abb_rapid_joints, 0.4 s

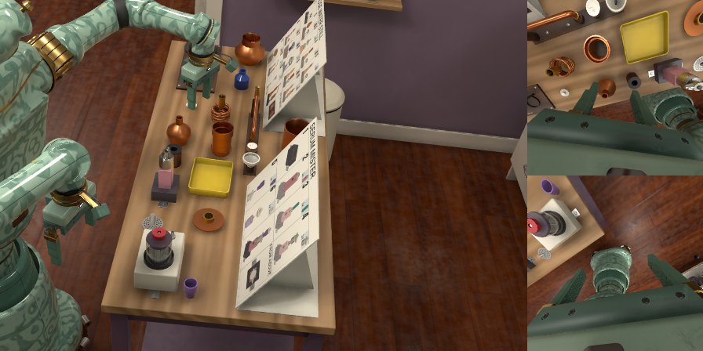R joints 127 38 -99 123 -102 103 -129, 401 -129 1000, 0 0 -100, 0 -100 0, 110. L joints -24 85 47 113 136 -127 -126, 386 487 953, 1 -1 -100, -18 -98 1, 56. Torso joints 240. Base. Camera 1005 -924 2066, -21 72 -66, 92 37 11
T_ROB_R: MoveAbsJ [126.9,38.1,-99.0,123.2,-102.2,102.6,-129.2], vmax, fine, tool0;
T_ROB_R: g_MoveTo 110.0;
T_ROB_L: MoveAbsJ [-23.7,85.0,47.2,112.7,135.7,-126.7,-126.1], vmax, fine, tool0;
T_ROB_L: g_MoveTo 56.3;
Set_torso [240.0];
Set_base [0.0,0.0,0.0];

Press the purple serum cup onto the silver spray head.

T_ROB_R: MoveAbsJ [126.9,38.0,-99.0,123.1,-102.3,102.6,-129.2], vmax, fine, tool0;
T_ROB_L: MoveAbsJ [-24.1,84.1,47.9,109.7,134.8,-127.9,-123.9], vmax, fine, tool0;
